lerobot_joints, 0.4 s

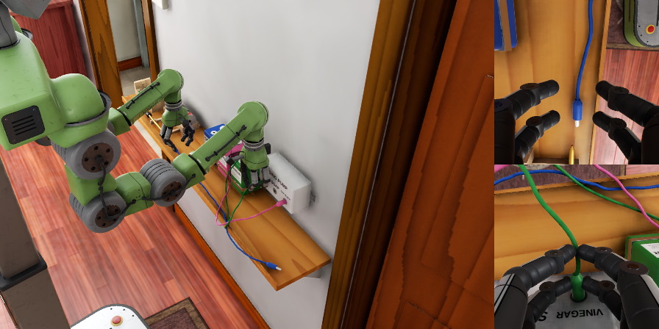R joints 1 -2 71 42 126 140 48, 554 -209 146, 4 -1 -100, 23 97 0, 0, tips 19 -8 148, 18 8 148, -18 11 145, -18 -12 145. L joints 4 10 35 60 54 -136 41, 559 216 57, -1 -5 -100, -99 13 0, 36, tips 19 26 147, 18 -26 146, -18 -26 147, -18 26 147. Torso joints 745. Base. Camera -205 -1043 1140, 51 58 -63, 76 -65 1
{"right_j1.pos": 1.3, "right_j2.pos": -2.1, "right_j3.pos": 71.2, "right_j4.pos": 42.0, "right_j5.pos": 125.8, "right_j6.pos": 140.0, "right_j7.pos": 47.9, "right_grip.pos": 0, "right_thumb_x.pos": 18.9, "right_thumb_y.pos": -7.9, "right_thumb_z.pos": 147.5, "right_index_x.pos": 18.4, "right_index_y.pos": 8.2, "right_index_z.pos": 148.0, "right_middle_x.pos": -18.4, "right_middle_y.pos": 11.4, "right_middle_z.pos": 144.8, "right_ring_x.pos": -18.4, "right_ring_y.pos": -11.5, "right_ring_z.pos": 145.1, "left_j1.pos": 3.7, "left_j2.pos": 10.3, "left_j3.pos": 35.5, "left_j4.pos": 60.5, "left_j5.pos": 53.8, "left_j6.pos": -135.6, "left_j7.pos": 40.5, "left_grip.pos": 29, "left_thumb_x.pos": 18.8, "left_thumb_y.pos": 26.4, "left_thumb_z.pos": 146.7, "left_index_x.pos": 18.4, "left_index_y.pos": -25.9, "left_index_z.pos": 146.4, "left_middle_x.pos": -18.4, "left_middle_y.pos": -25.8, "left_middle_z.pos": 147.0, "left_ring_x.pos": -18.4, "left_ring_y.pos": 26.0, "left_ring_z.pos": 146.9, "t1.pos": 744.8, "forward.pos": 0.0, "left.pos": 0.0, "turn_left.pos": 0.0}

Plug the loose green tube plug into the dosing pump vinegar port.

{"right_j1.pos": 1.4, "right_j2.pos": -1.2, "right_j3.pos": 71.1, "right_j4.pos": 41.3, "right_j5.pos": 125.6, "right_j6.pos": 140.2, "right_j7.pos": 47.6, "right_grip.pos": 0, "right_thumb_x.pos": 18.8, "right_thumb_y.pos": -10.2, "right_thumb_z.pos": 146.5, "right_index_x.pos": 18.4, "right_index_y.pos": 9.1, "right_index_z.pos": 145.9, "right_middle_x.pos": -18.4, "right_middle_y.pos": 9.5, "right_middle_z.pos": 145.8, "right_ring_x.pos": -18.4, "right_ring_y.pos": -9.7, "right_ring_z.pos": 146.1, "left_j1.pos": 3.7, "left_j2.pos": 10.6, "left_j3.pos": 35.3, "left_j4.pos": 60.3, "left_j5.pos": 53.7, "left_j6.pos": -135.5, "left_j7.pos": 40.5, "left_grip.pos": 29, "left_thumb_x.pos": 18.8, "left_thumb_y.pos": 26.5, "left_thumb_z.pos": 146.7, "left_index_x.pos": 18.4, "left_index_y.pos": -26.0, "left_index_z.pos": 146.3, "left_middle_x.pos": -18.4, "left_middle_y.pos": -26.6, "left_middle_z.pos": 147.0, "left_ring_x.pos": -18.4, "left_ring_y.pos": 25.8, "left_ring_z.pos": 146.9, "t1.pos": 744.9, "forward.pos": -0.7, "left.pos": 0.1, "turn_left.pos": 0.0}
